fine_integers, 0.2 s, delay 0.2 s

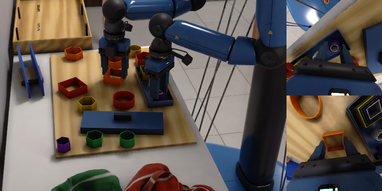R 429 -66 773, 0 0 -100, -88 48 0, 60. L 308 77 773, 0 0 -100, 71 70 0, 42. Base. Camera 611 1307 1550, -17 -83 -53, -98 19 2
42926,-6624,77345,-16050,26959,15,5971,30837,7657,77277,-12072,-28976,-31,4173,0,0,0

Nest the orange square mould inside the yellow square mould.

42456,-6676,81299,-16612,26655,-19,5581,32338,9911,79999,-12075,-28984,-27,5273,5,-1,-2
